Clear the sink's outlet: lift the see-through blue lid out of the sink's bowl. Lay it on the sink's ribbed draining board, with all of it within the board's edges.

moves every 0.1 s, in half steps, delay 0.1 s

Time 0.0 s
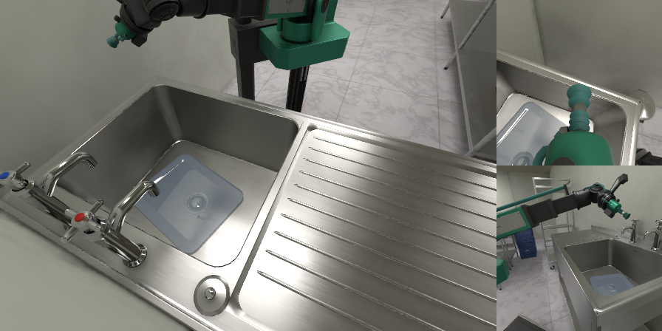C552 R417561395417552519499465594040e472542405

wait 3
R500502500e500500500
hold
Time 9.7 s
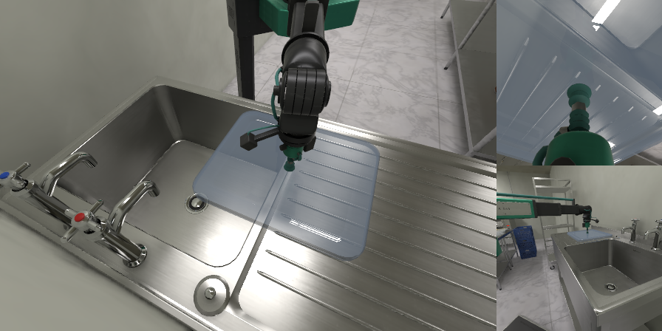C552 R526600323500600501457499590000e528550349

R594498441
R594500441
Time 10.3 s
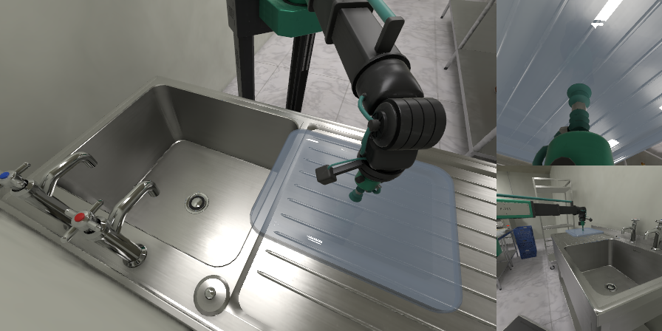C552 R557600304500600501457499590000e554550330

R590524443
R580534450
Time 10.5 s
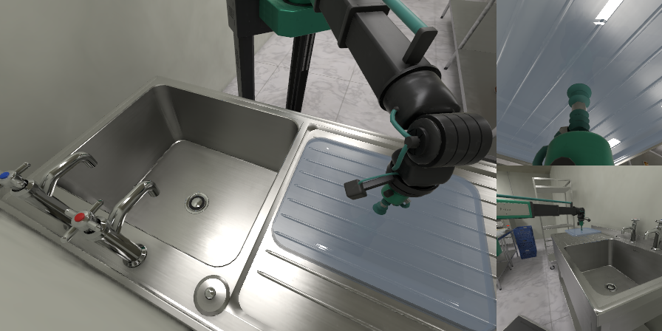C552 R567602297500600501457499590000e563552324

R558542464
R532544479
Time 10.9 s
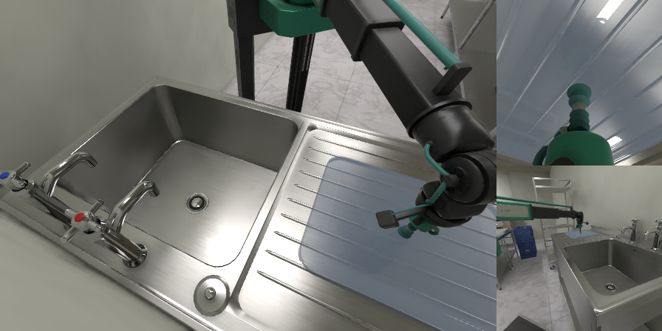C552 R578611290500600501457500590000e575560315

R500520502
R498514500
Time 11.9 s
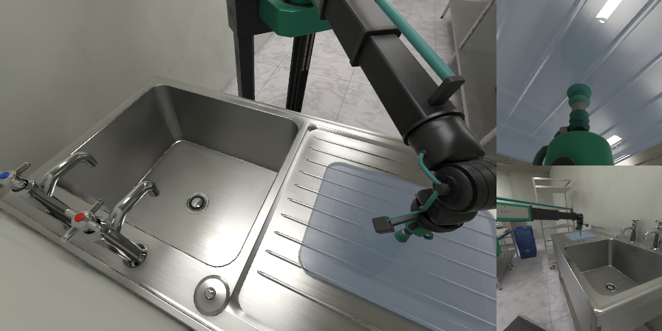C552 R578615290500600500457500590000e576564315

hold
hold
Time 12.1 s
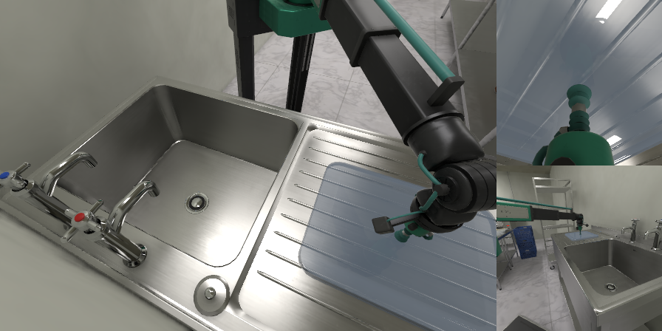C552 R578616290500600500457500590040e576564315

R500494500498500500500
R500484500494500499500
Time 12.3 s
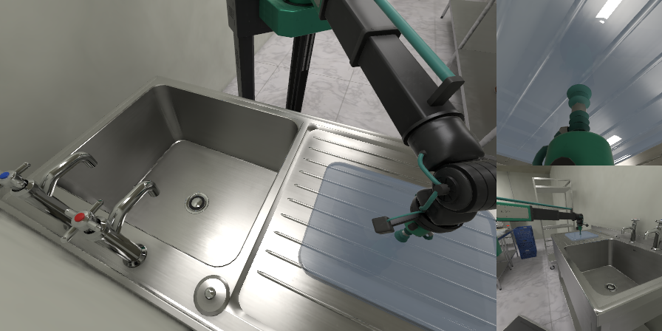C552 R578615290500600500457500590040e576564315

R500468502486500499500
R500454504476500498500
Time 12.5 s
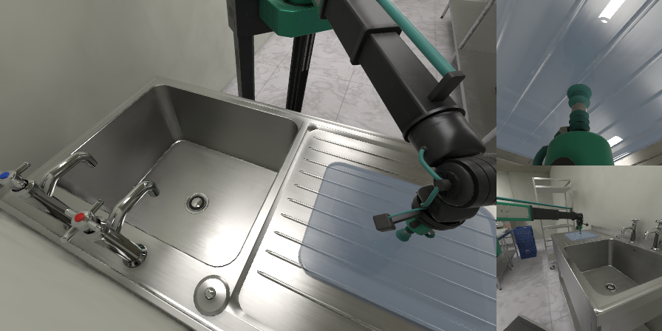C552 R578613290500600497457503590040e575563316

R499440514470500497500
R497426526468500497500
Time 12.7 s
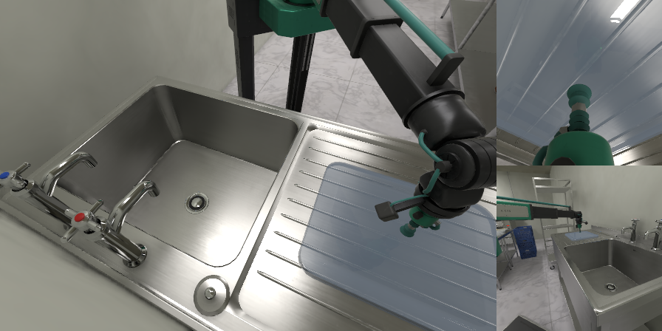C552 R578607291501599487457512589040e575559320

R494424536470500497500
R494428544470500497500
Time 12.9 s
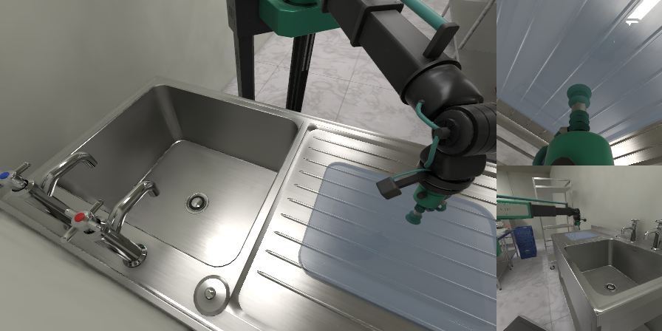C552 R578599294502597475457524587040e574553329

R495438546468500497500
R496448544468500497500
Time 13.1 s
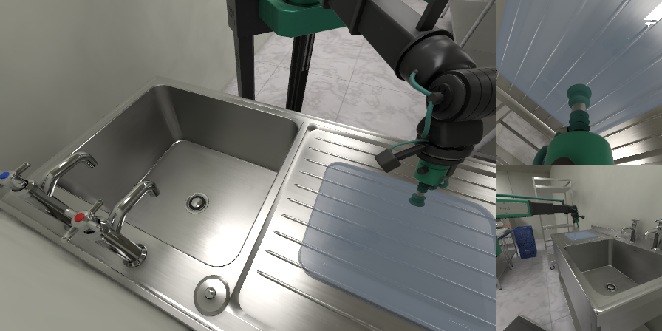C552 R577591299503593464458534584040e573547339

R496458536472500497500
R498472524478500496500
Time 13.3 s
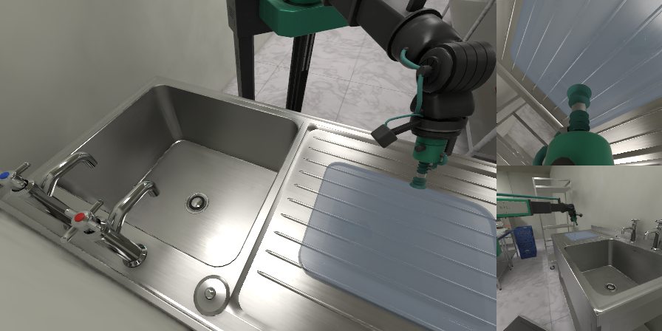C552 R577586304504588453458544579040e572544349

R499484512486500497500
R500494504494500499500
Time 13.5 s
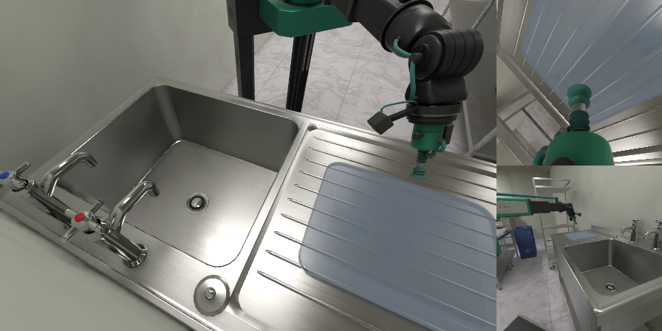C552 R577583306506585447459550576040e571542356

R500500500
hold
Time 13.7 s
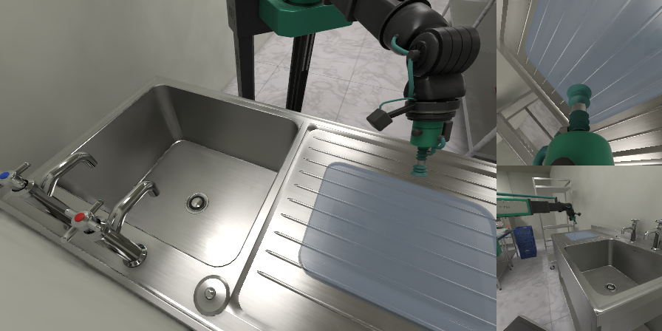C552 R577583306506584446459551575040e571542357

hold
hold
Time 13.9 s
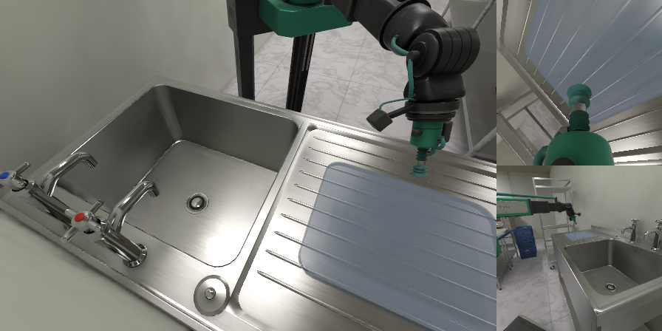C552 R577583306506584446459551575040e571542357

hold
hold
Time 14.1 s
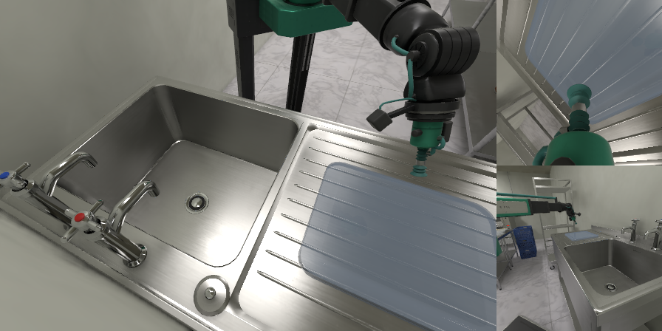C552 R576583306506584446459551575040e571542357

hold
hold
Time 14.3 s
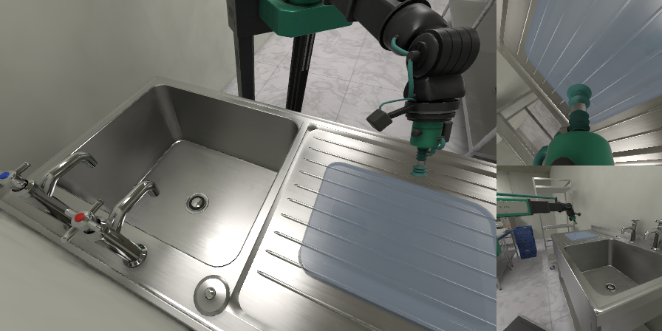C552 R576583306506584446459551575040e571543357

hold
hold
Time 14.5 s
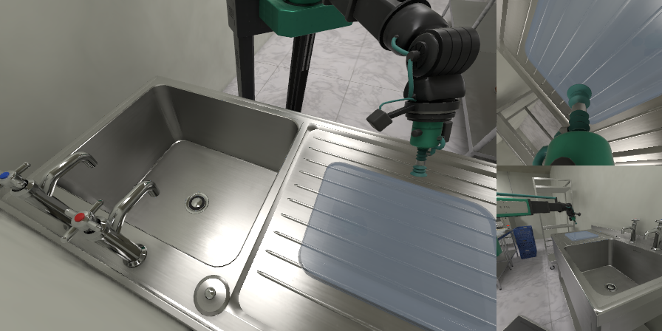C552 R576583306506584446459551575040e571543357

done
